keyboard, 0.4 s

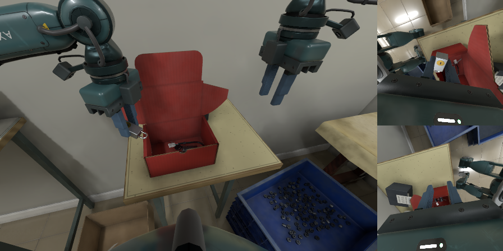R 192 177 311, -1 100 1, 23 1 -97, 35. L -141 236 264, 1 100 -1, 29 1 96, 25. Base. Head 0 41. Camera 400, 0 66 75, 100 0 0

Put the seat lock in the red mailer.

L> d54 f41 w17 q1 j1 x24
